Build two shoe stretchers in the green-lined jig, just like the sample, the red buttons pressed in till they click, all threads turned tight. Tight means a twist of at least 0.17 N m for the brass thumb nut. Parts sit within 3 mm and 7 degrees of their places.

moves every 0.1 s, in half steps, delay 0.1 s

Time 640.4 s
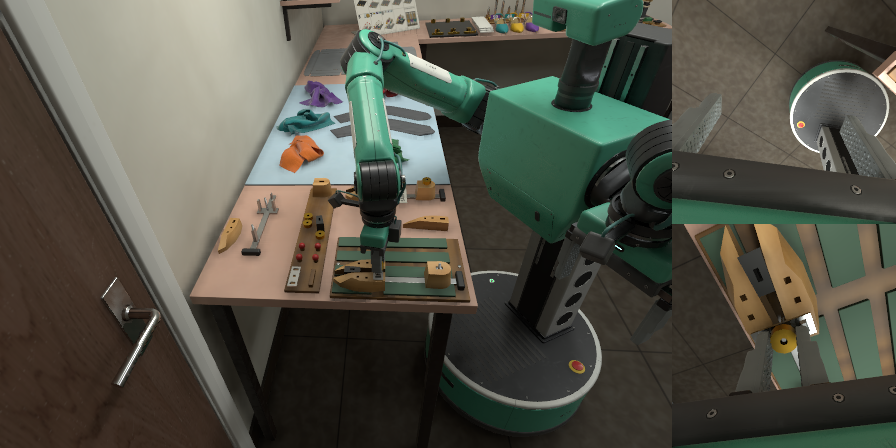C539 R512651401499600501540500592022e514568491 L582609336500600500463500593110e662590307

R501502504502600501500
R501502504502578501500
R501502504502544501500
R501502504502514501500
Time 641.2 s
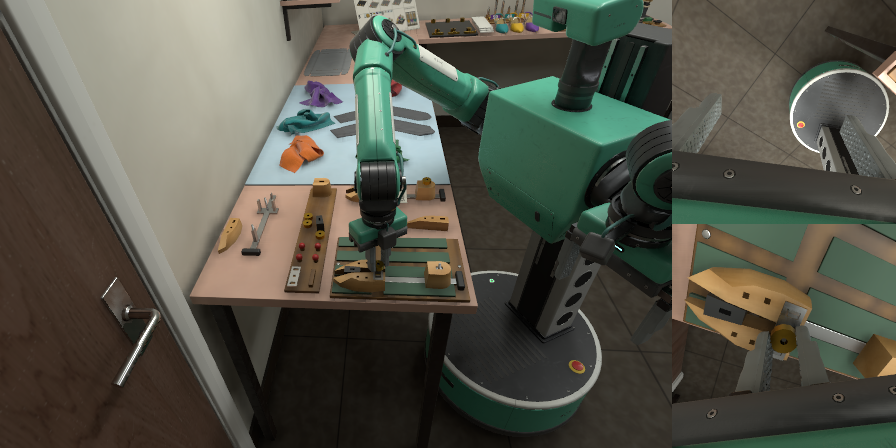C539 R512651401499600501590501544022e520561488 L582609336500600500463500593110e662590307

R501500503
hold
R502494501500482500500
R501490503500452500500
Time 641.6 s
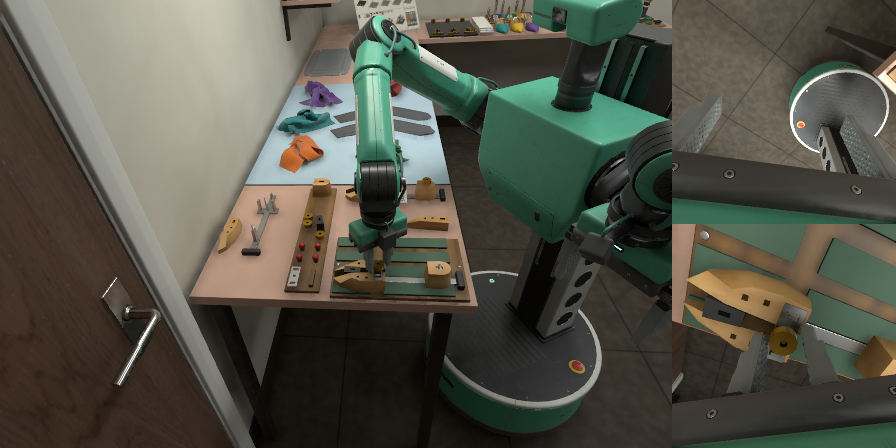C539 R512651401499600501589501545032e520561488 L582609336500600500463500593110e662590307

R501490503500422500500
R501494503500398500500
R499498502500386500500
R501500503500382500500e477536507
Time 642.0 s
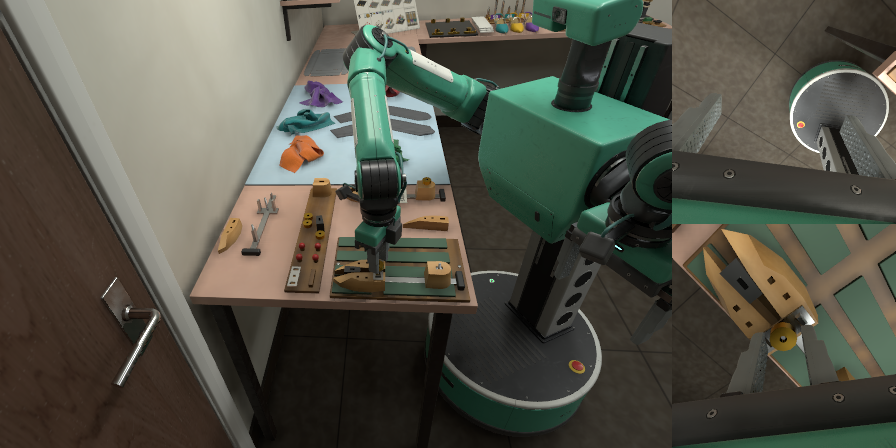C539 R512650401499600501545499589032e516566490 L582609336500600500463500593110e662590307

R501498503498382499500
R501498503498380499500
R501500503500380500500
R501500503500382500500
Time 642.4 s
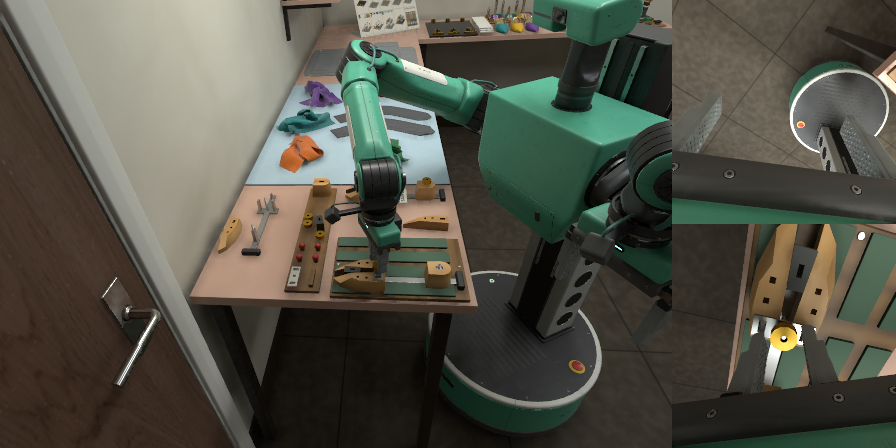C539 R512650401499600501458499591032e511574492 L582609336500600500463500593110e662590307

R499498502500382500500e487530502
R501498503500380500500
R501498503500380500500
R501498503498380499500
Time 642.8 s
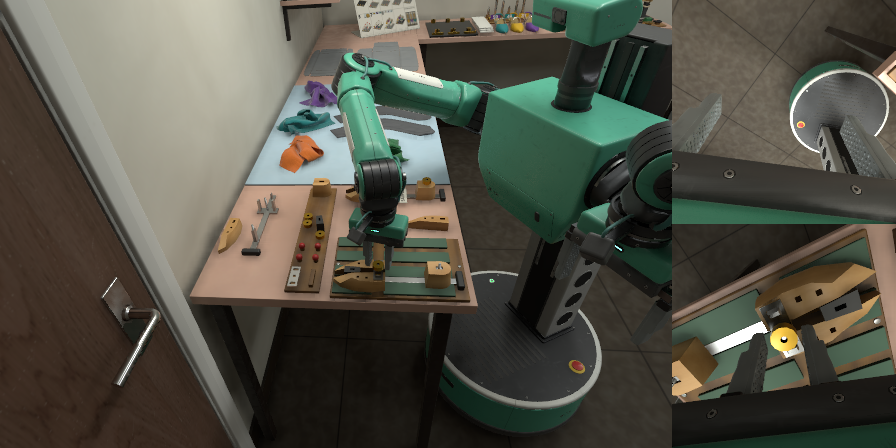C539 R512650401499600501403498524032e507581493 L582609336500600500463500593110e662590307

R501500503501380498500e489528501
R501500503500382500500
R502498501500382500500
R501498503500380500500
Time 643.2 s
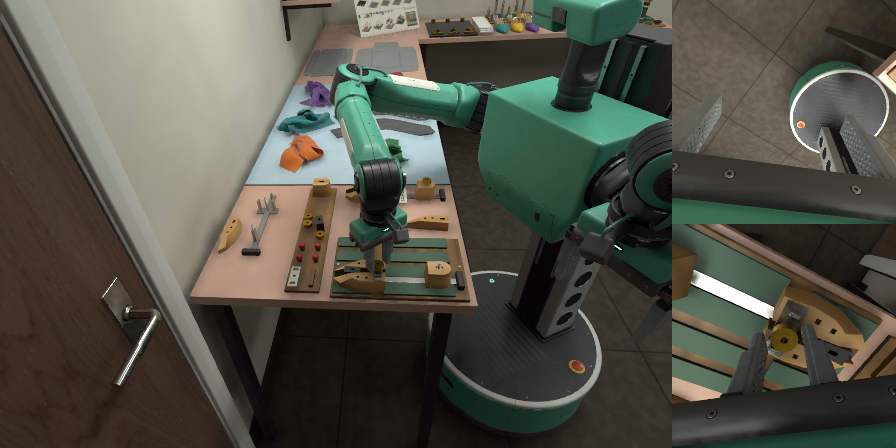C539 R513651401499600501421500439032e505587494 L582609336500600500463500593110e662590307

R499498502500380500500
R501498503500382500500e494522498
R501498503500382500500
R501500503500380500500
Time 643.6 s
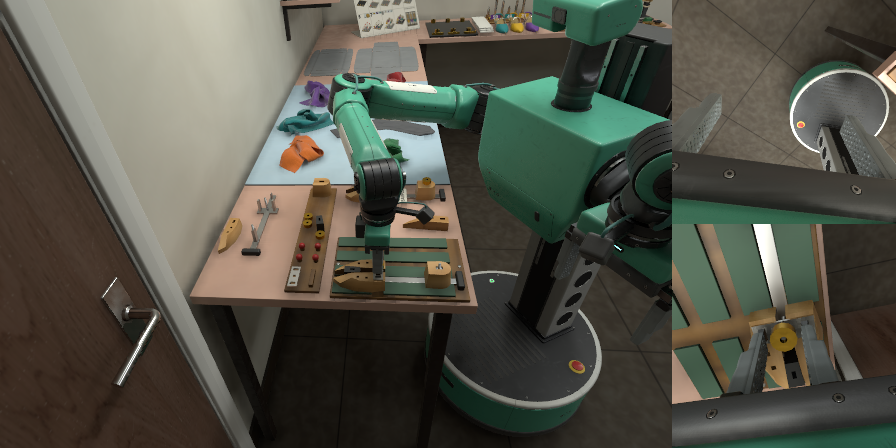C539 R513650401499600501498501400032e503592494 L582609336500600500463500593110e662590307

R501502503500380500500e496518499
R501502503500380500500
R501500503502392501500
R501500503502410501500
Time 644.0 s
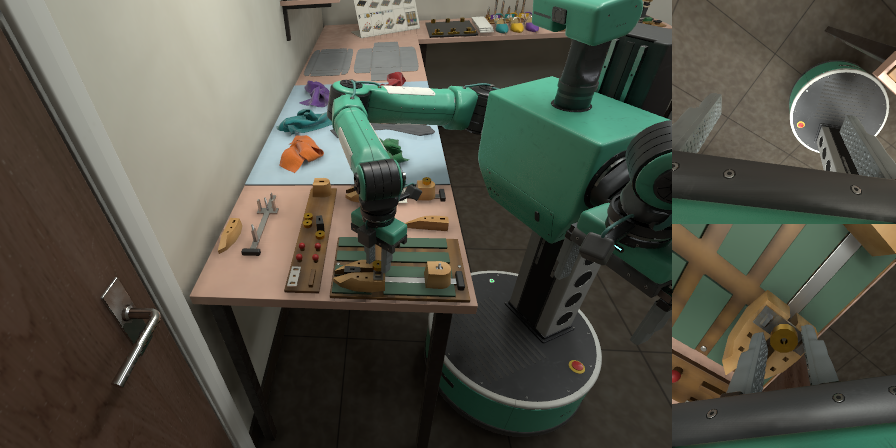C539 R513651401499600501577501436032e502596494 L582609336500600500463500593110e662590307

R501500503500438500468
R501500503500472500500
hold
R501498503500500500500
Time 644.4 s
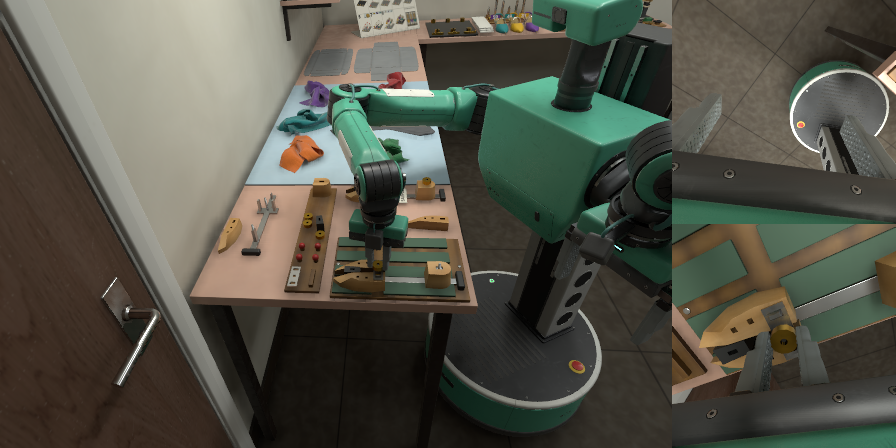C539 R513651401499600501595502468022e502599494 L582609336500600500463500593110e662590307

R501500503500516500500
R501500503500546500500
R501502503500578500500
R501502503500602500500e504482499
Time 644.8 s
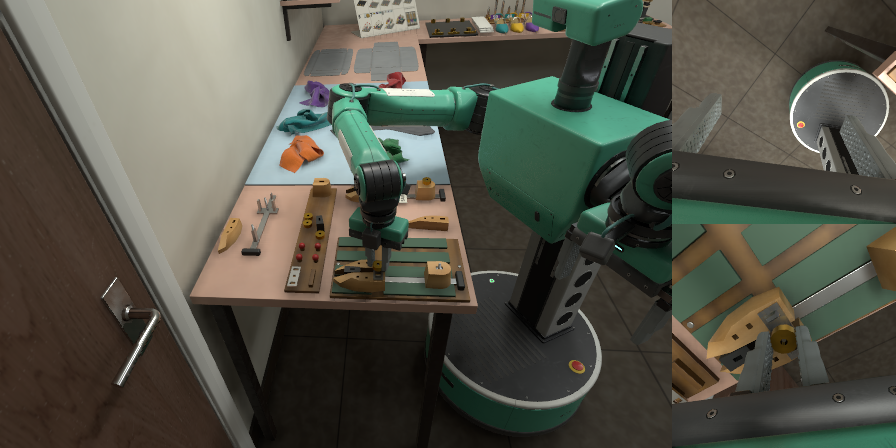C539 R513651401499600501585502447022e502598494 L582609336500600500463500593110e662590307

R501502503500616500500
R501504503500618500500
R501504503499618502500
R501504503499620502500
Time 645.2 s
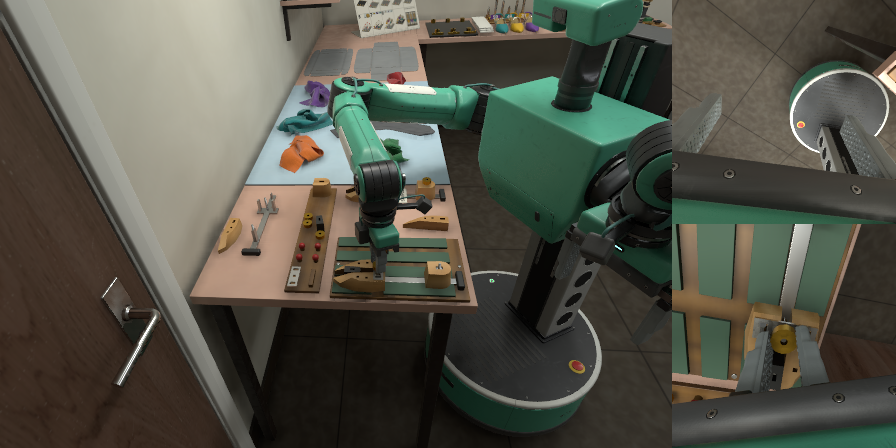C539 R513651401499600501516501401022e503594494 L582609336500600500463500593110e662590307

R501502503500620500500e506482495
R501502503500620500500
R501502503500620500500
R501502503500618500500e509474499
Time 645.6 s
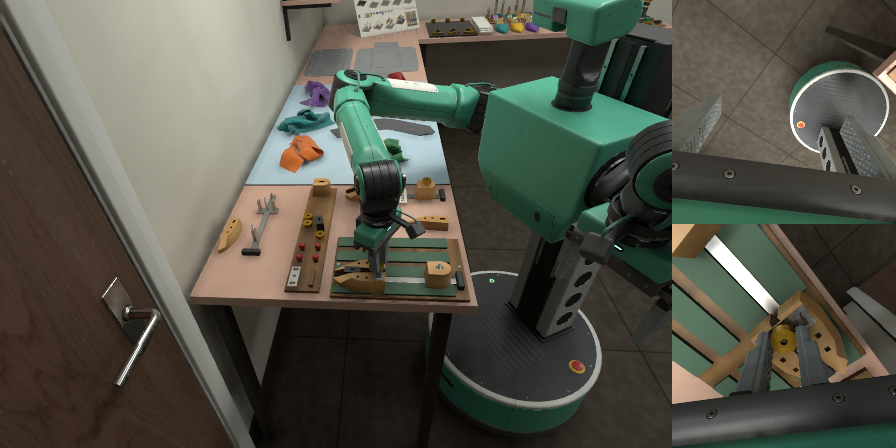C539 R512651401499600501432500426022e504590494 L582609336500600500463500593110e662590307

R501502503499620502500
R501502503499620502500
R501502503499620502500
R501502503500620500500
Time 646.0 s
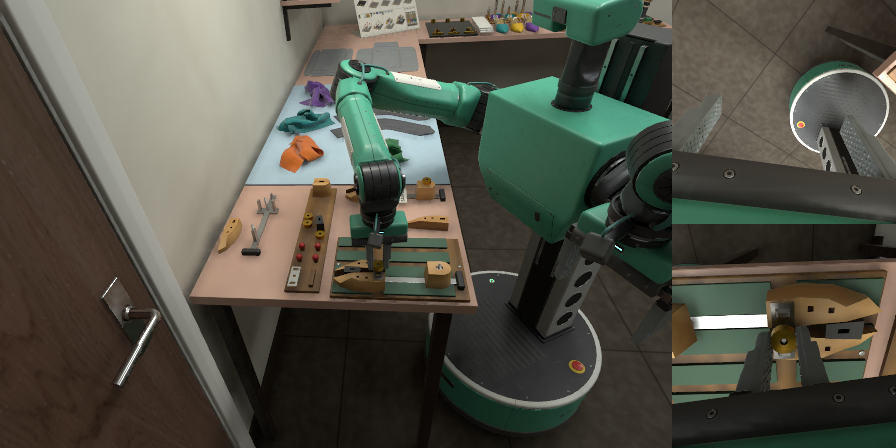C539 R512651401499600501400499507022e506584494 L582609336500600500463500593110e662590307

R501502503500618500500e513472492
R501502503500620500500
R501502503502620501500
R503502503502620501500
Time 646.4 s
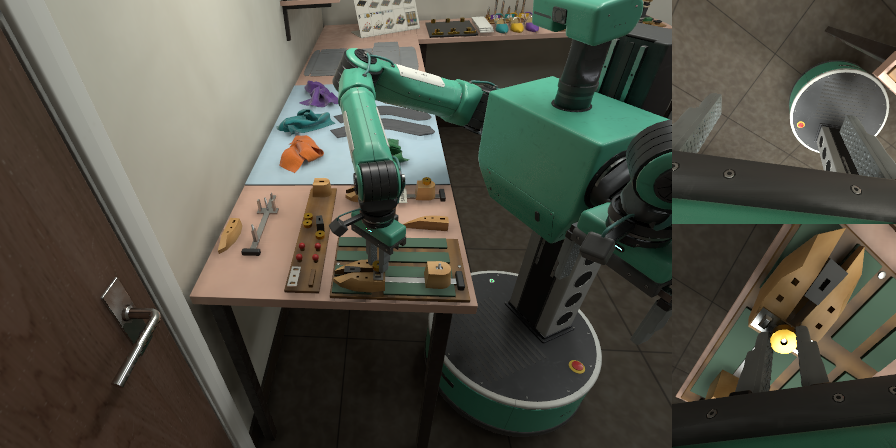C539 R512651401499600501444499583022e508578493 L582609336500600500463500593110e662590307

R503502503502618501500
R503502503502618501500e523464486
R503502503502620501500
R503502503502620501500
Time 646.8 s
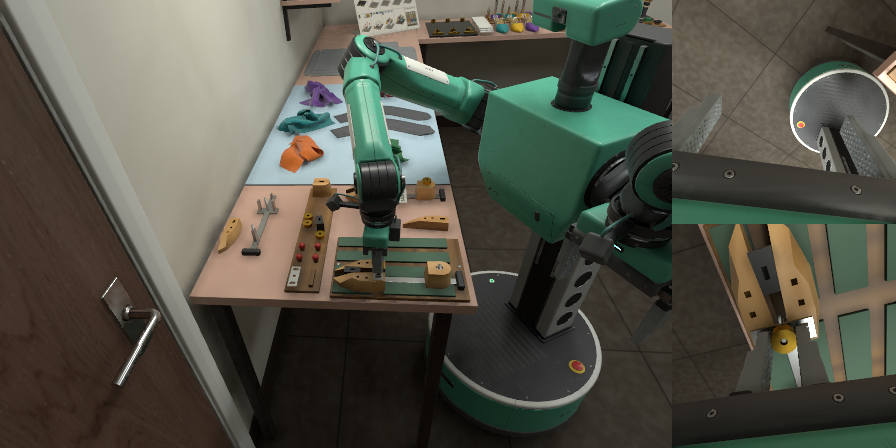C539 R512651401499600501530500596022e512571491 L582609336500600500463500593110e662590307

R501502503502608501500
R501502503502590501500
R501502503500562500500
R501502503500528500500
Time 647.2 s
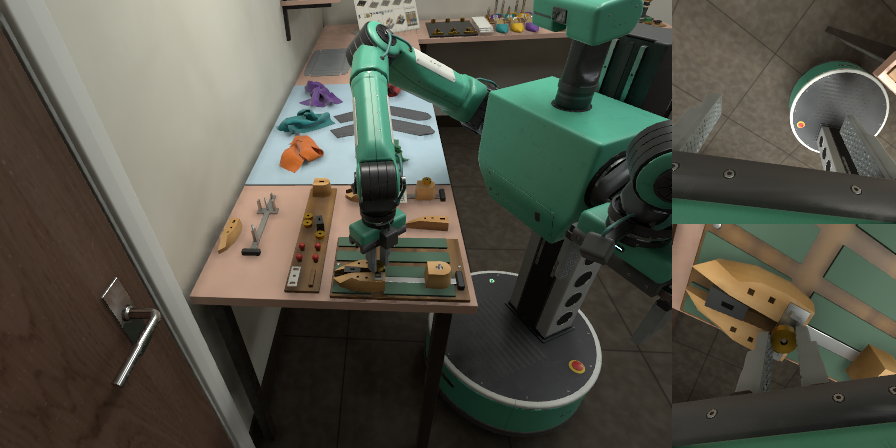C539 R512651401499600501586501550022e518564489 L582609336500600500463500593110e662590307

hold
hold
R501502503500498500510
hold
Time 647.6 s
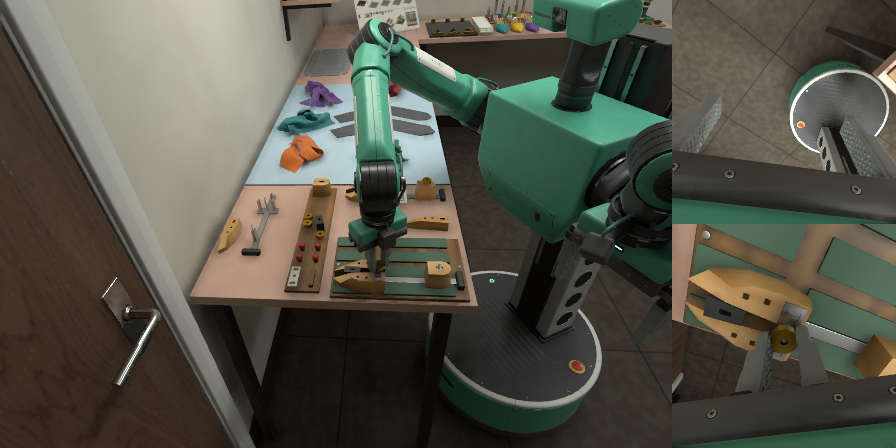C539 R512651401499600501590501544022e519563488 L582609336500600500463500593110e662590307

hold
R501498503500500500500
R503496503500496500500
R501492503500470500500
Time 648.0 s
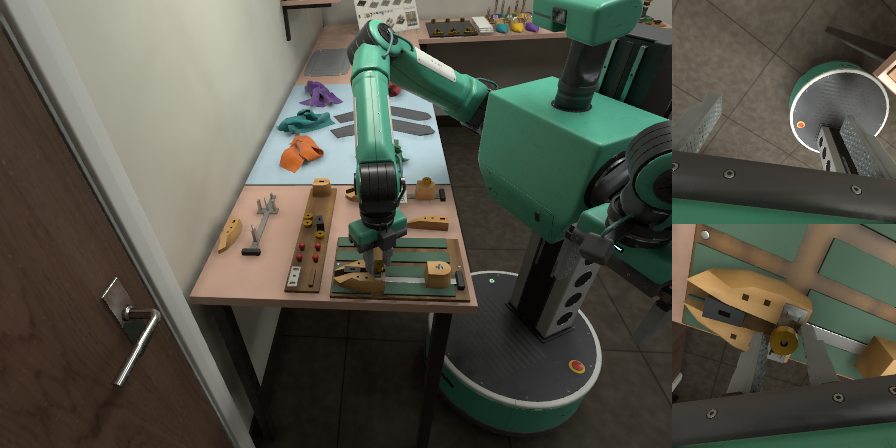C539 R512652401499600501590500544032e518563488 L582609336500600500463500593110e662590307

R501490503500442500500
R501492503500416500500
R501496503498398499500
R501498503498390499500
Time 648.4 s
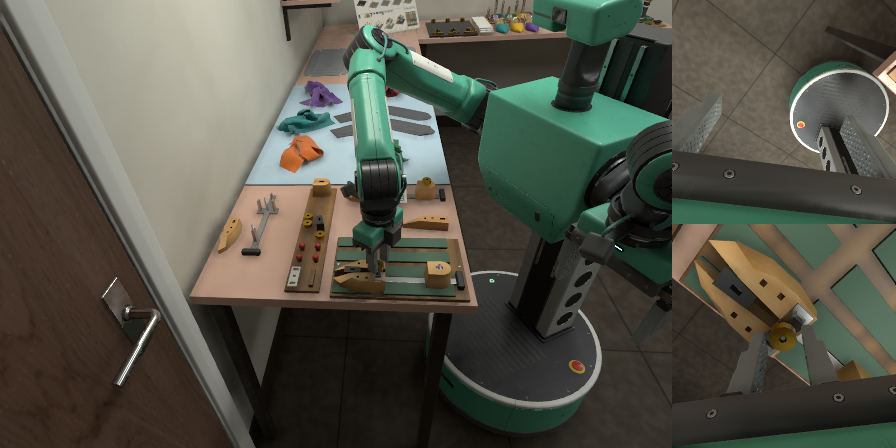C539 R512650401499600501558499582032e516566490 L582609336500600500463500593110e662590307

R499498502500388500500e479534506
R499498502500388500500
R501500503500390500500
R501500503498390499500
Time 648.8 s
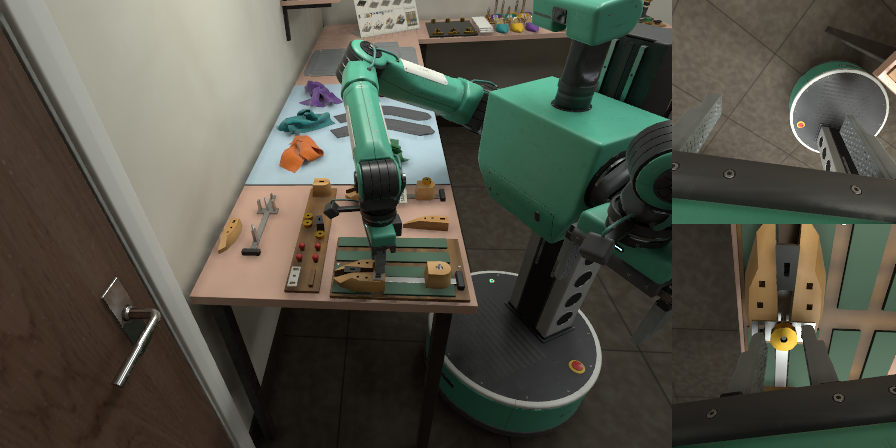C539 R512650401499600502478498598032e511573492 L582609336500600500463500593110e662590307

R501498503498388499500e486528504
R501498503500390500500
R502498501500390500500
R501500503500388500500
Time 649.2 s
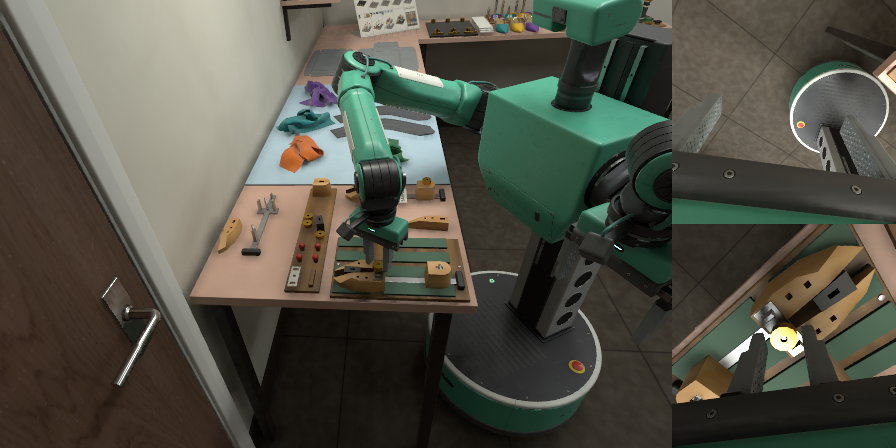C539 R512651401499600501413498549032e508580493 L582609336500600500463500593110e662590307

R501500503500388500500
R501498503500390500500
R501498503500390500500e493520502
R501498503500388500500
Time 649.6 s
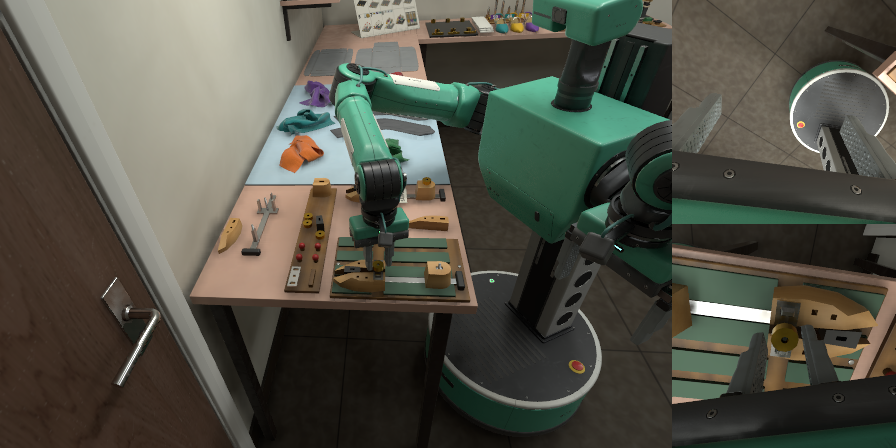C539 R513651401498600501405499468032e505586494 L582609336500600500463500593110e662590307

R501498503501388498500
R499500502501388498500
R499500502500390500500
R501502503500390500500e496518499
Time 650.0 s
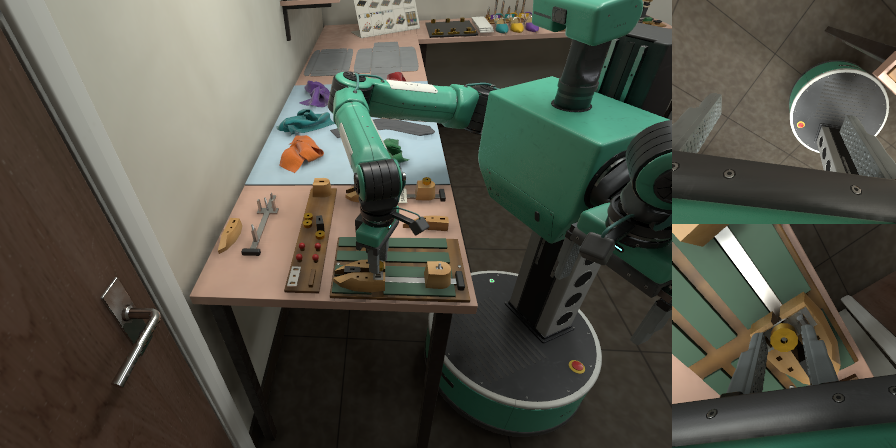C539 R512651401499600501461501408032e504591494 L582609336500600500463500593110e662590307

R503502503500392500500
R501500503500406500500
R501500503500426500468
R501500503500458500500
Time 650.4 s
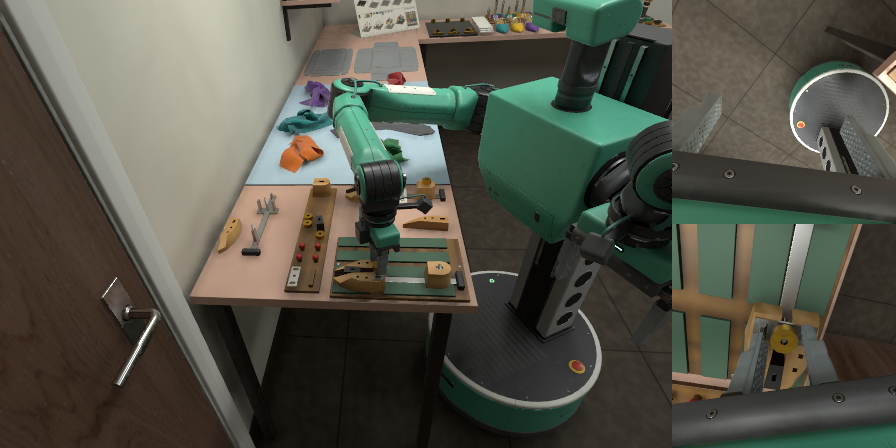C539 R513651401499600501533501406032e503595494 L582609336500600500463500593110e662590307

hold
hold
R501498503500506500500
R501500503500528500500
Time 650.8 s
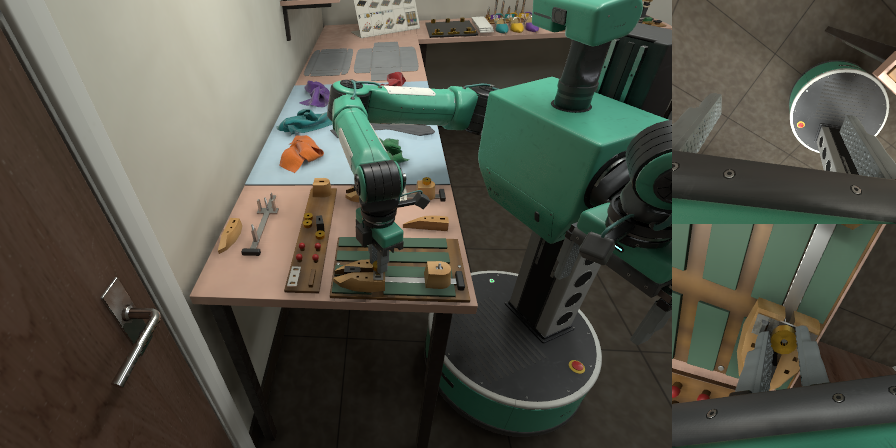C539 R513652401499600501544502410022e502596494 L582609336500600500463500593110e662590307

R501500503500556500500
R501502503500582500500
R501502503500598500500e505482497
R501502503500604500500
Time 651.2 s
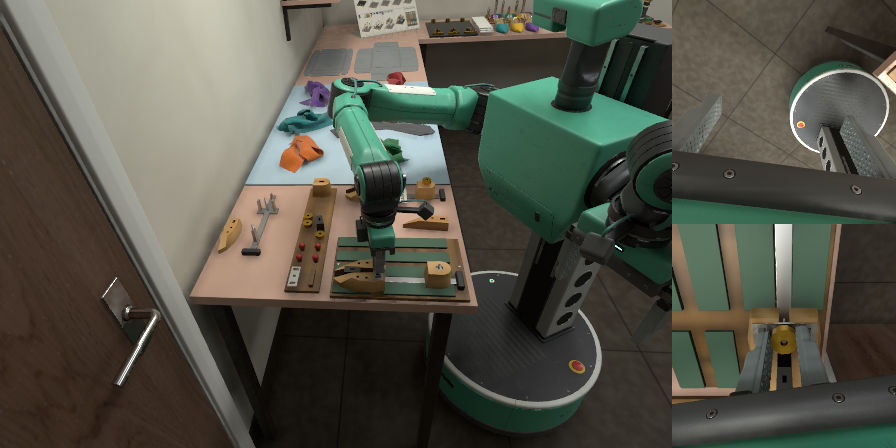C539 R513652401499600501498501400022e503595494 L582609336500600500463500593110e662590307

R501502503500606500500
R501502503500608500500
R501502503500606500500
R501502503499606502500e508478496
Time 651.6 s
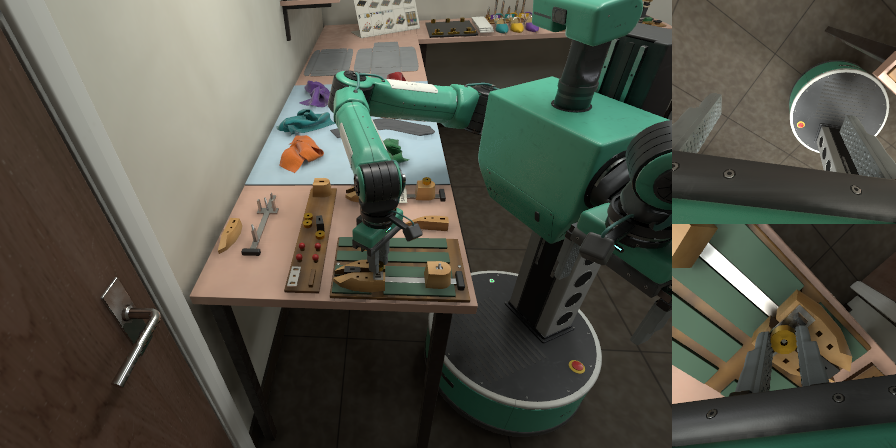C539 R513652401499600501427500432022e504591494 L582609336500600500463500593110e662590307

R501502503499606502500
R501502503500608500500
R501502503500608500500
R501502504500608500500e510474495
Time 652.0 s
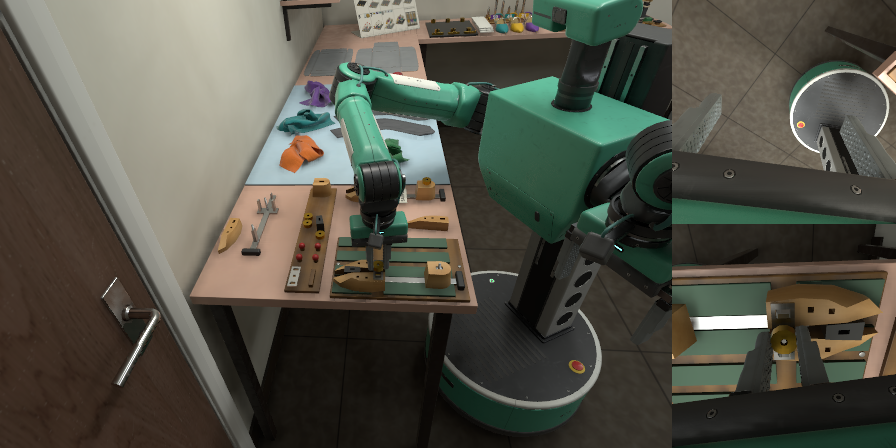C539 R512652401499600501400499506022e505586494 L582609336500600500463500593110e662590307

R503502503500606500500
R503502503500606500500
R503502503500606500500
R503502503502606501500
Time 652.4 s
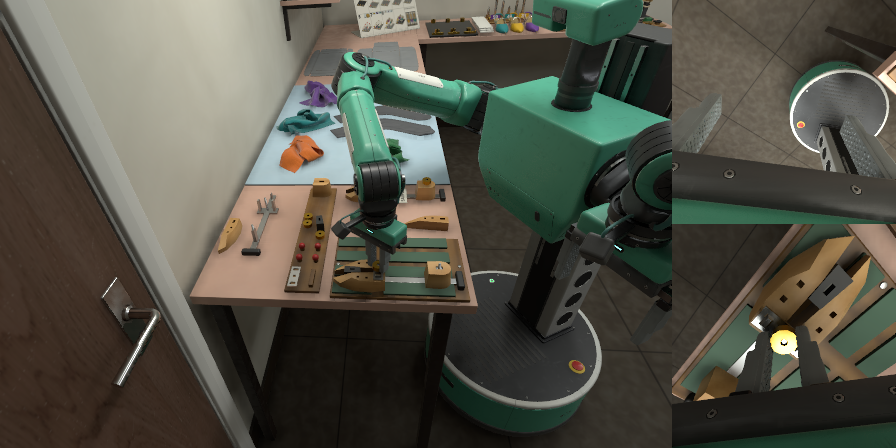C539 R512652401499600501435499576022e507580493 L582609336500600500463500593110e662590307

R503502503502604501500e517472486
R503502503500590500500
R503502503500572500500
R503502503500542500500
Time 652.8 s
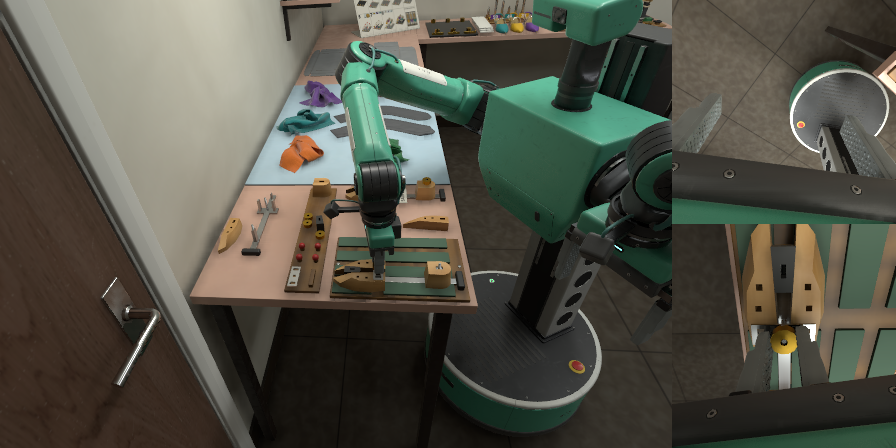C539 R512651401499600501500499600022e510574492 L582609336500600500463500593110e662590307

R503502503500516500500
hold
hold
R503502503500536500500
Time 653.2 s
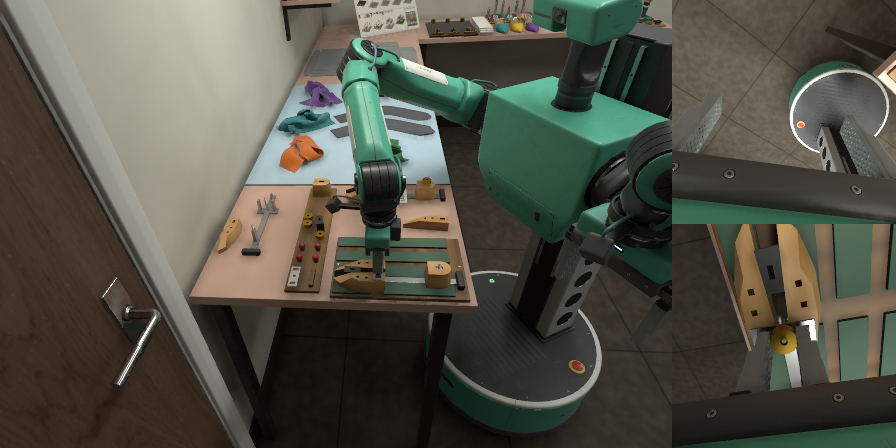C539 R512651401498600501511499599022e511573492 L582609336500600500463500593110e662590307

R503502503500564500500
R501502503501548498500
R501502503501520498500
R501502503500506500500
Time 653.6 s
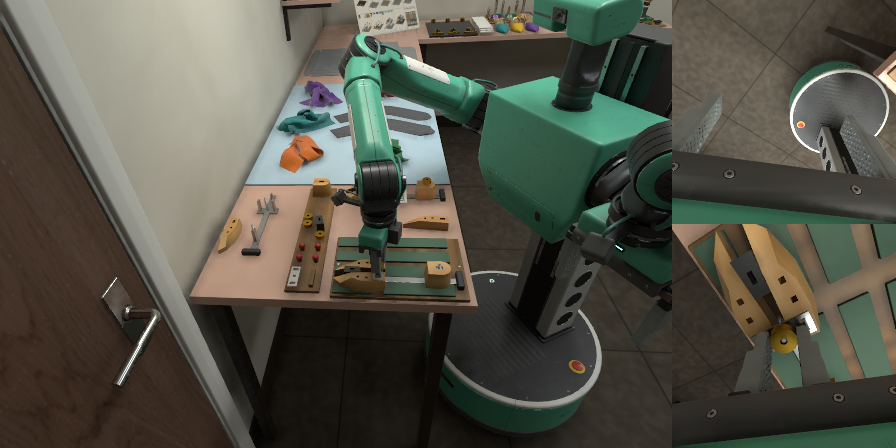C539 R512651401499600501540500592023e513571491 L582609336500600500463500593110e662590307

hold
R501502503500502500510
R501502503500502500508
hold
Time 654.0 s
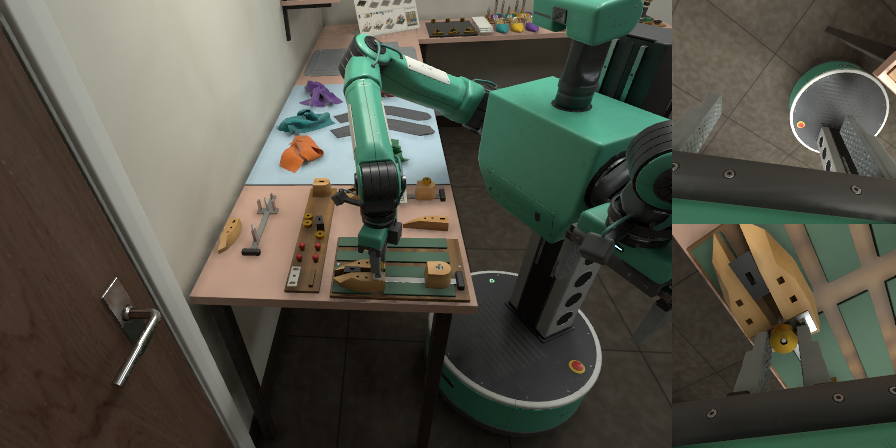C539 R512652401499600501541499591032e513571491 L582609336500600500463500593110e662590307

hold
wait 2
R501488503
R499476504500496500509
R492464512500482500500
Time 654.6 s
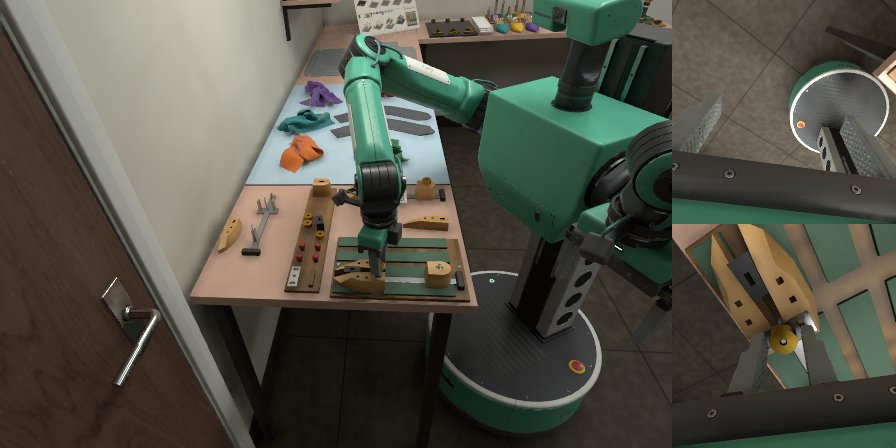C539 R512651401499600501541499591031e513570491 L582609336500600500463500593110e662590307

R483460522500466500500
R472466535500446500500
R465478546500428500500e481514547
R461490551498420499500e480520550
